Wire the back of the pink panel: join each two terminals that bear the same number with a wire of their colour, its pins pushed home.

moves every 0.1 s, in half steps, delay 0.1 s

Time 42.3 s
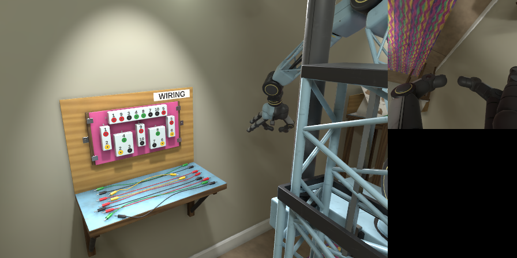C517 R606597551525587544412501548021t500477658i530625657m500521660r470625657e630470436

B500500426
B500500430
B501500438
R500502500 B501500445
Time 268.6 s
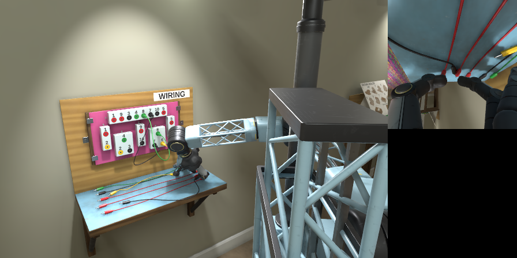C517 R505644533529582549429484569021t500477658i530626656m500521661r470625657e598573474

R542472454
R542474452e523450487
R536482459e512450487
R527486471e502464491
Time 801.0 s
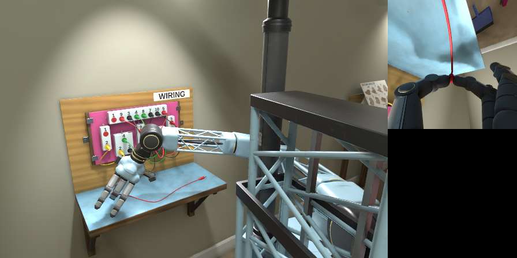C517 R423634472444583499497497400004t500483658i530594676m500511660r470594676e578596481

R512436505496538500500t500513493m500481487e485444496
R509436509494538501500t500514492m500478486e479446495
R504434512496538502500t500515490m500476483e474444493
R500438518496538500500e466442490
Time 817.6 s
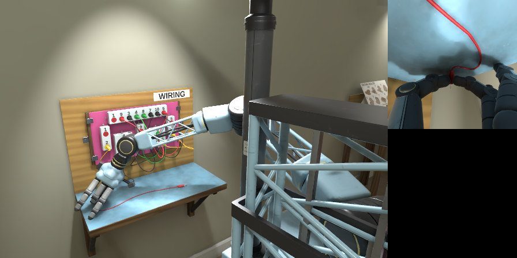C517 R399649485444583493495488401004t500483659i530600673m500511661r470594677e549560475

Rt500513492i500496502m500480487
Rt500504497i500499501m500493496
Rt500499500i500500501m500500501
Ri500499500m500501500
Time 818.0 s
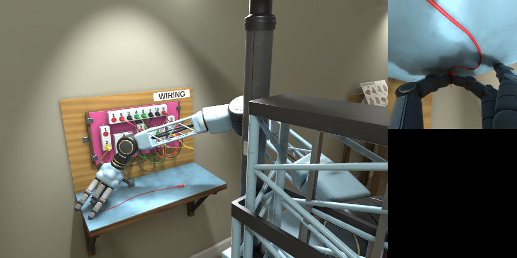C517 R399649485444583493495488401004t500483659i530601673m500511661r470594677e549560475

Rt500499500i500498501
Rt500498500i500498501m500502499
Rt500496500i500495503m500504500
Rt500494500i500502499m500508500r500510495
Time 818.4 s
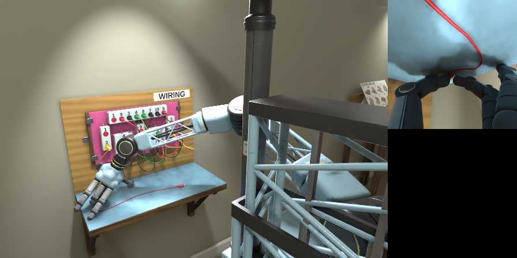C517 R399649485444583493495489401006t500482659i530605671m500511661r470594677e549560475

Rt500493500i500506496m500509500r500517491
Rt500496499i500508495r500517491
Rt500499499i500510493m500503499r500516489
Ri500511492r500514489
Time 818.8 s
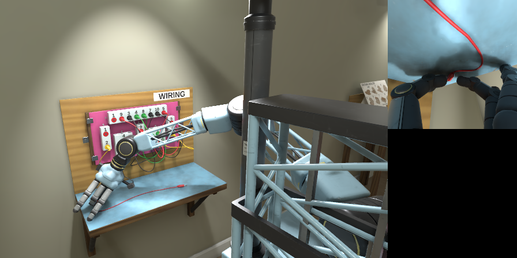C517 R398650485444583494495489401021t500476659i530612667m500520661r470609669e549559475

Ri500512490r500511491
Ri500511490r500508494
Ri500504496
Ri500500501
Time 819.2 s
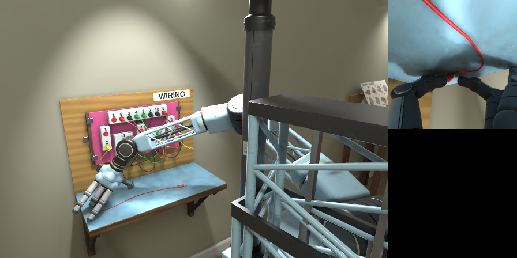C517 R398650485444583496495491401021t500476658i530625656m500521660r470623658e548558474

hold
R502496502i500498502
R502488500
R499478494
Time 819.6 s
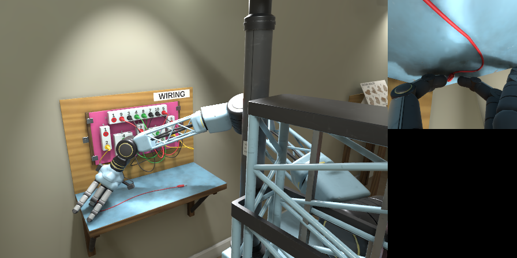C517 R398650485444583496495491401021t500476658i530625657m500521660r470625657e548558474

R494474483i500502498
R486476469
R483480460
R484488464
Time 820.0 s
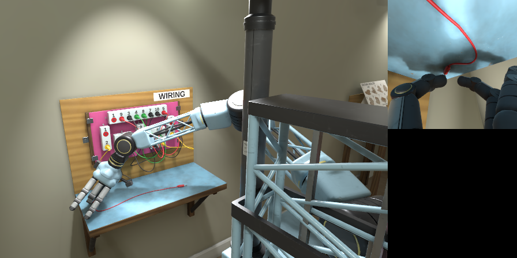C517 R397645482444583496494491401021t500476658i530623659m500521660r470625657e548554472

R491494475
R497498488
hold
hold
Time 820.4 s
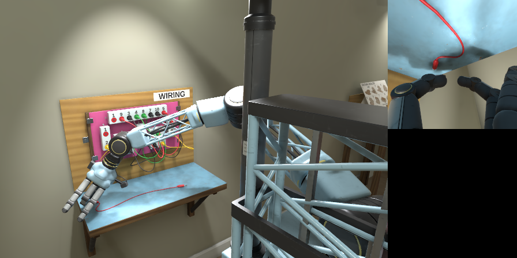C517 R394643476444583496494492401021t500476658i530623659m500521660r470625657e545551470

hold
R502504504500504500500
R503506510502512500500
R506510515506522499500
R507512521508530499500
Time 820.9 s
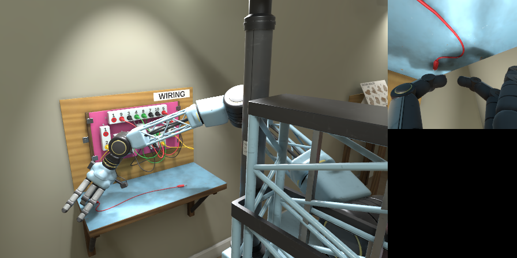C517 R394644477444583498491492401021t500476658i530623659m500521660r470625657e544549469

R509514527510532499500
R510516529510532497500e447444442
R509518527508524497500e455468457
R507522521504514500500e462488472
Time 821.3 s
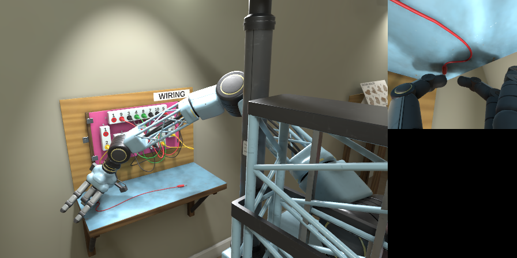C517 R396646482446583515470498405021t500476658i530623659m500521660r470625657e537537460

R506524515502506500500e472500483
R503524506e476506489
R502518502e479508492
R502514502e483506494
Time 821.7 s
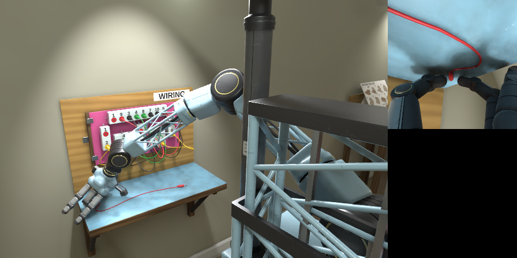C517 R396651486448583520464500407021t500476658i530623659m500521660r470625657e534536457

Re485504494
Rt500500501
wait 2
Rt500502501i500502498m500497501
Rt500504501m500495501
Rm500495500
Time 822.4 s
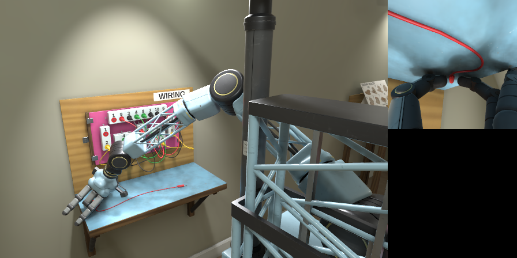C517 R397651486448583520464500407020t500477657i530623659m500520660r470625657e533536457

Rt500504500m500495500
Rm500495500
Rt500503500m500495500
Rt500503501m500495500
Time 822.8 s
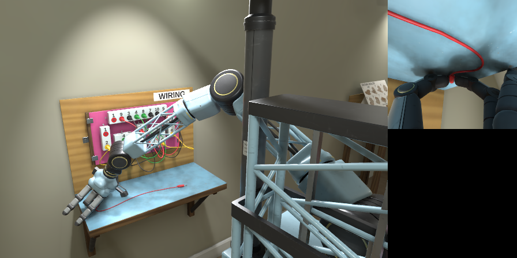C517 R397652486448583520464500407009t500481657i530622659m500514660r470625657e533536457

Rt500498501m500500501
Rt500503498i500501499m500492495r500498501
Rt500509494i500497502m500483489r500495504
Rt500514492i500493505m500477484r500493506
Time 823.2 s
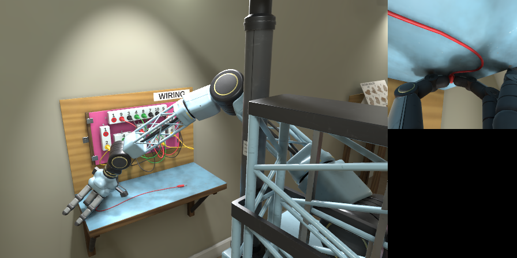C517 R397652486448583520464500407006t500482657i530622659m500512660r470624658e533536457

Ri500491507m500478485r500492506
Rt500515492i500491507m500477485r500492506
Ri500492506r500492506
Rr500492505
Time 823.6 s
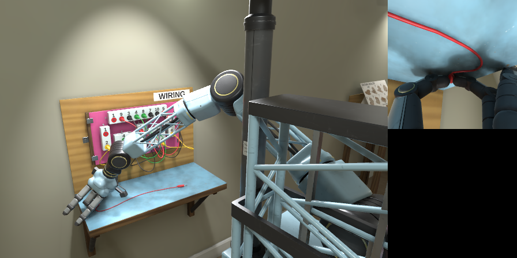C517 R396651485447583519464498407005t500483657i530616665m500511659r470615665e534537458

Rt500515491m500476484r500492505
R504506503i500494504r500492505
R504502503r500492505
R506494501r500492504
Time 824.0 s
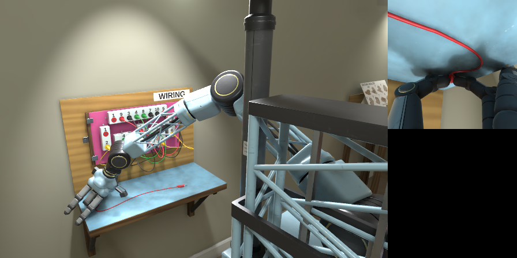C517 R396651485447583519464498407004t500483657i530614666m500511660r470606671e534537458

R508484499
R517472488
R529464474r500496501
R532466468
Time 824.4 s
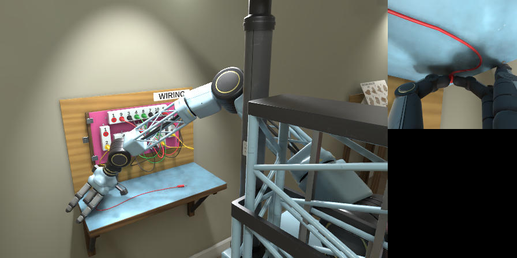C517 R398648484448583520463499407004t500483657i530606672m500511660r470598675e535533457

R527474473t500512493i500503498m500480487r500496502
R516488482t500509495i500502498m500485491
R509494493t500507496m500489493r500498501
R504500498i500504498r500499500
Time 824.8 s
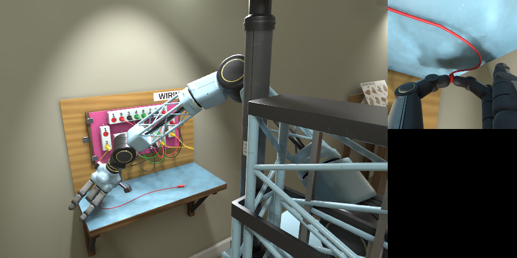C517 R403642479447583520464500407004t500483658i530603673m500511660r470594677e539525452

Rr500501500
hold
hold
R506494499500502500500
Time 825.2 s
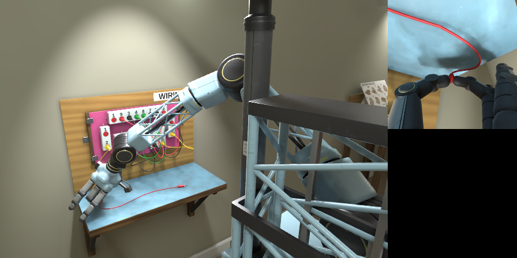C517 R403642478448583520464500407004t500483657i530606671m500511660r470594677e539524452

R508482499500504500500i500499500
R514462498500506500500
R518446502500510500500i500498501r500500499e509466477
R526428501500514500500i500495503e514452468
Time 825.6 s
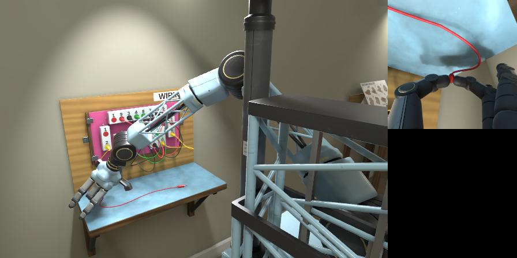C517 R404639478448583521462500408004t500483657i530605671m500511660r470594677e540521450

R530416500502518498500e515444458
R531410504503520496500e508440447
R527414509505524493500t500508495m500486492r500501500e497446442
R524422515509528489500t500510494m500484490e483454440
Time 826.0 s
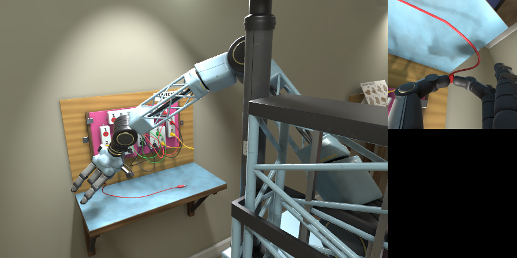C517 R410622479452583528451502413004t500483657i530601674m500511660r470594676e545510443

R522428517512530486500t500512493m500482488e471466441
R519434522514532484500t500513492m500479486
R517436524514534482500t500514491m500477485
R515436526516534482500t500515491m500476484
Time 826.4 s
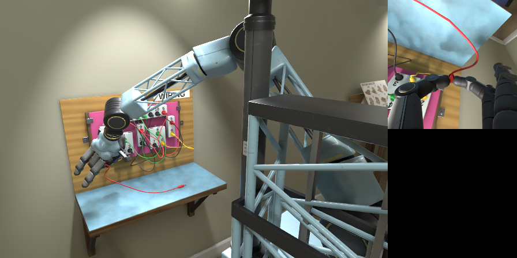C517 R414607482466584543435512425004t500483657i530601674m500511660r470595676e543502432

R513440527516532482500
R510446533514528484500
R505454538510524487500
R499466540509516491500
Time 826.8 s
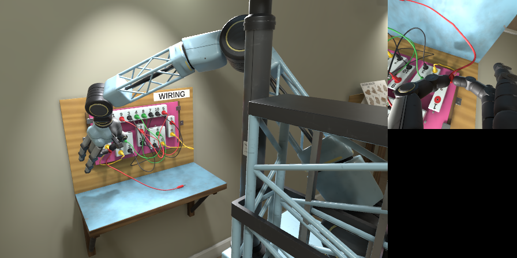C517 R417594488486582556423526442004t500483658i530601674m500511660r470595676e536501425

R493476541505510493500
R491484539504506498500
R490490535t500512492i500499500m500481487r500498501
R493494525t500509495i500498501m500485491r500497501
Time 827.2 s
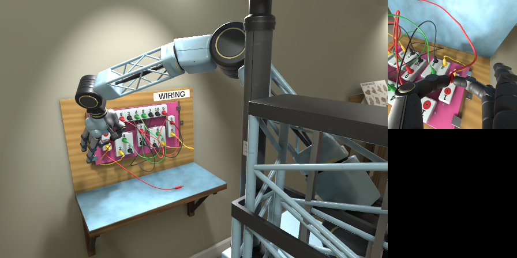C517 R416588496495580560420532450004t500483658i530601674m500511660r470595676e530505426

R496496517t500507496i500498501m500489493
Ri500498501r500499500
Ri500499500r500501500
Rr500502499
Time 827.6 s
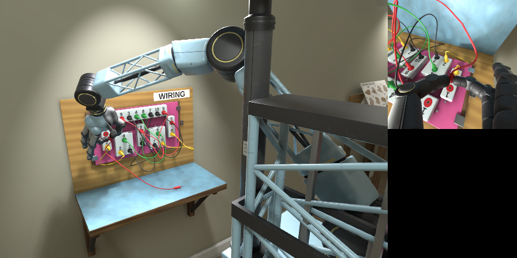C517 R415587500495580560420532450004t500483658i530599675m500511660r470592677e529507427

Ri500499500
Ri500498501
hold
hold
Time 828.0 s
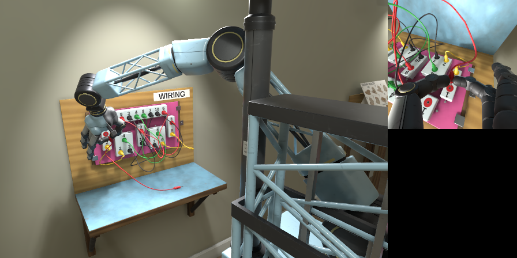C517 R415587500495580560420533450004t500483658i530597676m500511660r470594676e529507427

hold
hold
hold
hold
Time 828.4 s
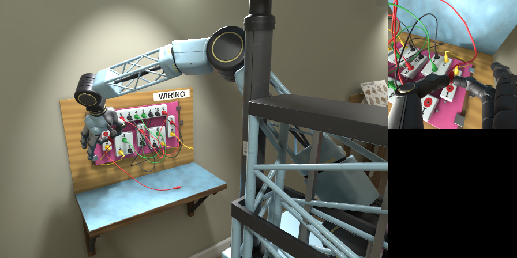C517 R415587500495580560420533450004t500483658i530596676m500511660r470594676e529507427

hold
R499500506498500498500
R495500513496502497500
R492502519494502497500
R489502524491504495500
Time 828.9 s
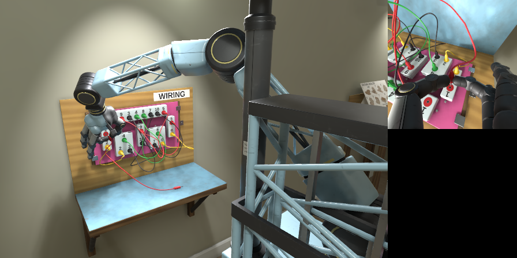C517 R414587501496581559420533450004t500483658i530596676m500511660r470594676e528508428

R489498527491504495500
R487502528491504493500
R493502523491504495500
R496500515494502497500
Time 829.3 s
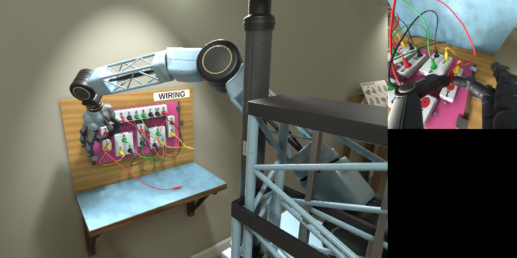C517 R411587506501584554420533450004t500483658i530596676m500511660r470594676e522516432

R499500508
R502500502
hold
hold
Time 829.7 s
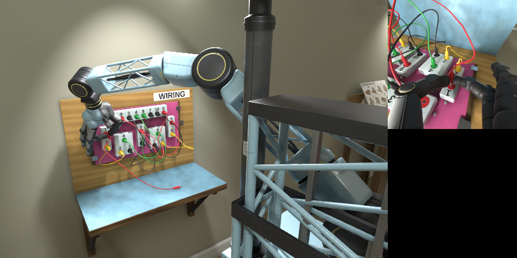C517 R411587508503586551420533450004t500483658i530596676m500511660r470594676e519519433

R500502502
R498504504498502500500
R497504506498502498500
R499504506498502498500
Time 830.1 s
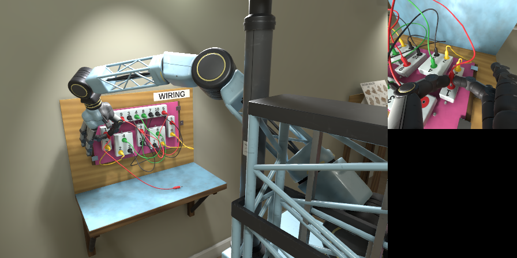C517 R410587508503586551420532450004t500483658i530596676m500511660r470594676e519520433

R501504506498500498500
R501502508498500498500
R501504506498500498500
R498504504498502498500
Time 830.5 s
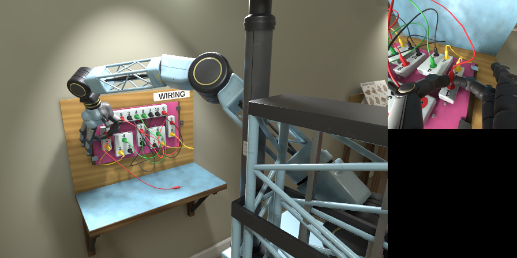C517 R410588509504587550420533450004t500483658i530596676m500511660r470594676e516523434

R500502504t500508495i500499500m500488493r500501500
R501502506498500498500m500489494
R500502504498500500500t500509494m500487492
Rt500510494m500485491
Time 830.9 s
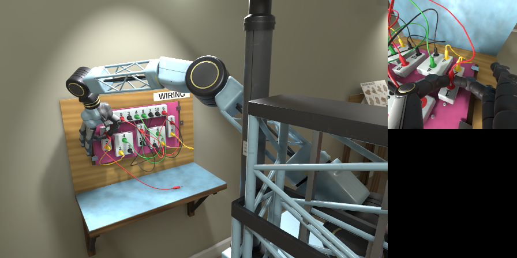C517 R409588510506587548420533450004t500483658i530595676m500511660r470595676e515525434

Rt500512493m500482489
Rt500513492m500480487
Rt500510494i500498501m500485491r500498501
hold
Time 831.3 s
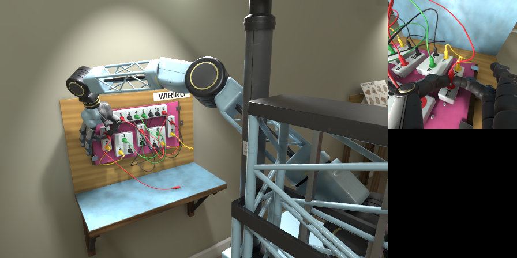C517 R409588510506588548420532450004t500483658i530595676m500511660r470595676e514525434

Rt500512492i500499500m500482489r500499500
Rt500513491m500481487
Rt500515490i500501499m500478485r500501500
Rt500516490m500477484r500501500
hold
R502500502498500498500t500514491m500479487
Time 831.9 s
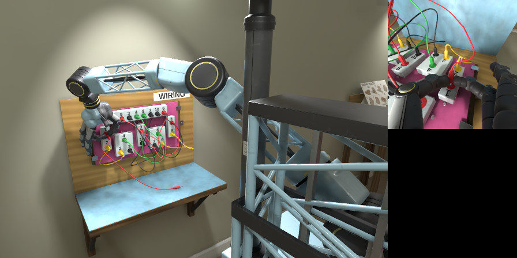C517 R409588510506588548420532450004t500483658i530594676m500511660r470594676e515525434

R502498502496502497500t500512492i500499501m500483489r500499500
R500496502493504495500t500511493m500484490
R500496502491504495500t500512492m500482489
R500494500491502495500t500513491i500501500m500480487r500501500
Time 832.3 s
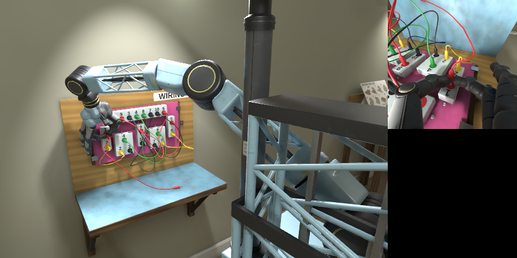C517 R409588510508589545420533450004t500483658i530594677m500511661r470593677e512528434

R500494500493502495500t500515490m500478485e459546495
R500496500496502497500m500477484
Rt500517489m500475483
hold
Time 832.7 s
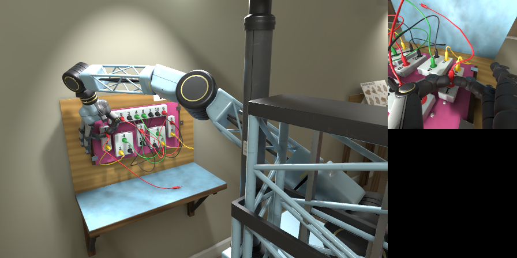C517 R409587510512591540420533450004t500483658i530595677m500511661r470594677e507535435

hold
Rt500514491i500498500m500480487r500498500
Rt500511494i500496501m500485492r500496502
Rt500509494i500497501m500488493r500497501
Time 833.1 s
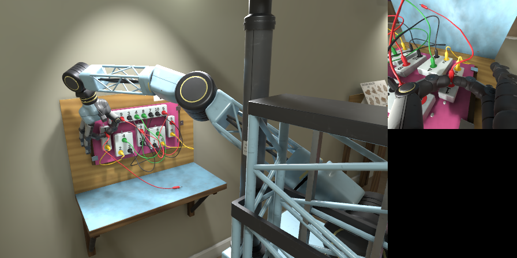C517 R409587510512591540420533450004t500483658i530594677m500511661r470594677e507535435

R502502502i500501500r500501500
hold
R502502504t500510494i500502499m500486492
Rt500511493m500484490r500502499
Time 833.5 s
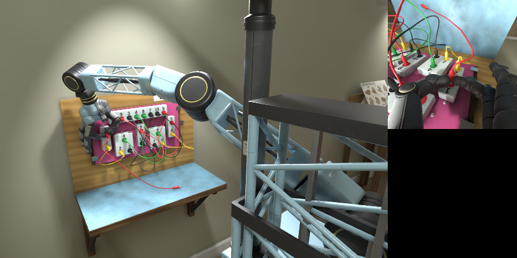C517 R408587510512591540420533450004t500483658i530593677m500511661r470593677e507535435

R500502504t500513492i500501499m500481488
R500502504t500514491m500479486e479524496
R501502506t500516490m500477484e480526500
R501502506t500517489m500475482
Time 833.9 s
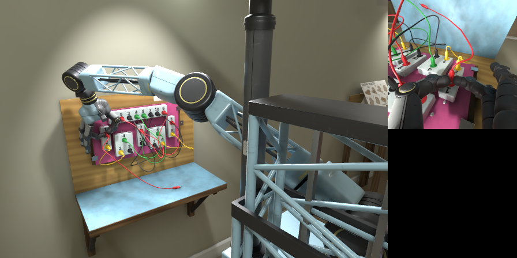C517 R408587510512591540420533450004t500483658i530594676m500511661r470594677e507536435

R500502504500500500500
Rm500474482
hold
hold
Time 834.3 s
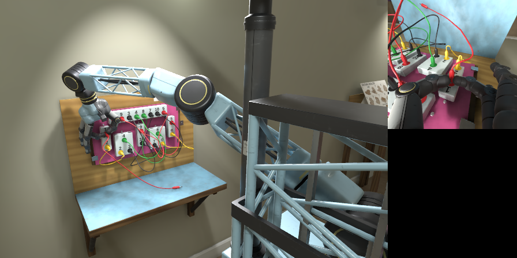C517 R408587511512591540420533450004t500484658i530594676m500511661r470594676e506538436

Rt500512492m500481488
Rt500504498m500494497
Rt500499500m500501500
hold
Rt500498500
Rm500502500
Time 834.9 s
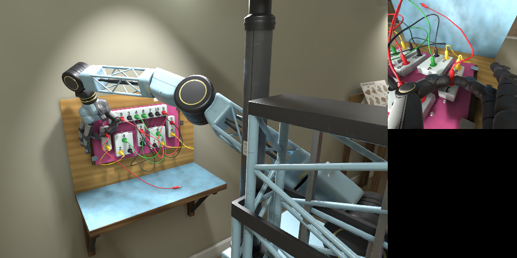C517 R408587511512591540420533450005t500483658i530594676m500511661r470594676e506538436

Rt500496500i500504498m500504500r500504498
Rt500495500i500517491m500507499r500516491
Rt500497500i500520489r500520489
Rt500500499i500517490m500503499r500520488
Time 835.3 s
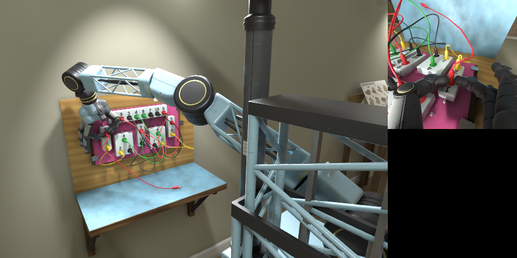C517 R408587511512591540420533450012t500480658i530599674m500515661r470599674e506538436

Rt500501500i500513491r500515489
R508502497502500502500i500511492r500510492
R511504493504498503500
R515502488509496505500i500505496r500503497
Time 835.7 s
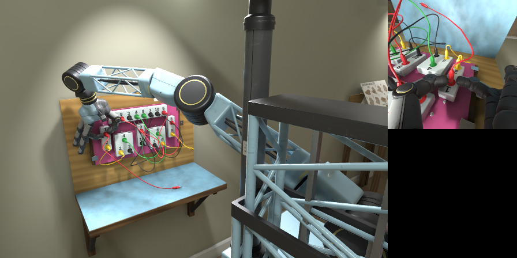C517 R408587511512591541420533450015t500479658i530620661m500518660r470621660e507537436

R518504484509496507500
R518506482509496507500r500501499
R520506483509496507500
R514506486507496505500
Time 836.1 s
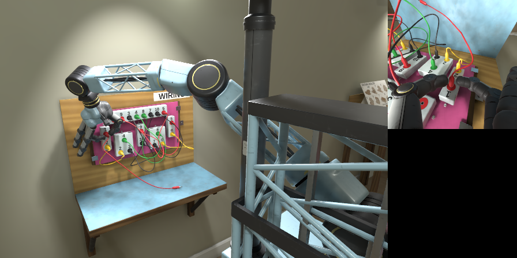C517 R411588508507588547420533450015t500479658i530625657m500518660r470624657e516526437

R511504489504496503500
R507502495
R506502497500500502500
hold
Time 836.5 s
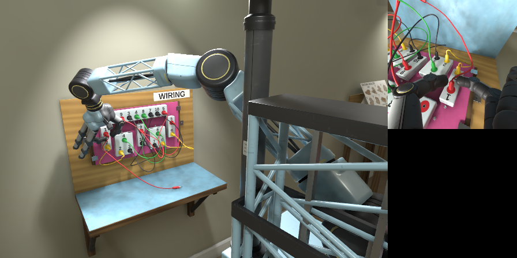C517 R412588506504586551420533450015t500479658i530625657m500518660r470625657e522520437

hold
hold
hold
R502502502t500504500m500496500
Rt500505500m500495500
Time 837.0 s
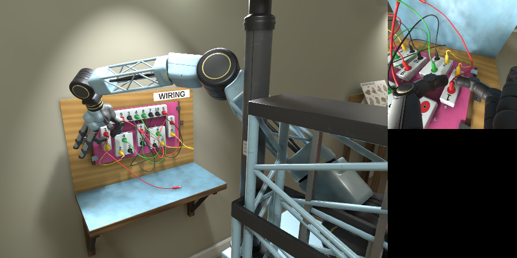C517 R413588506504586550420533450015t500479658i530625657m500518660r470625657e522520437

Rt500505500m500495500
Rt500504500m500495500
Rt500504500m500495500
Rt500504500m500495500
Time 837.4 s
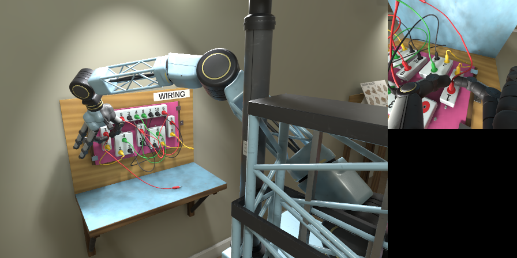C517 R412589506504586550420533450004t500485658i530625657m500512660r470625657e522520437

Rt500504500m500495500
Rt500499499m500494499
Rm500494499
Rt500501499m500498499
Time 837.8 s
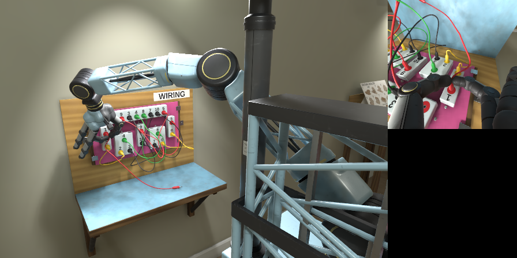C517 R412589506504586550420533450000t500486659i530625657m500508661r470625657e522520437

Rt500505497i500498501m500495496r500497503
Ri500496503r500495504
Rt500505498i500496504r500495505
Ri500498501m500495497r500495504
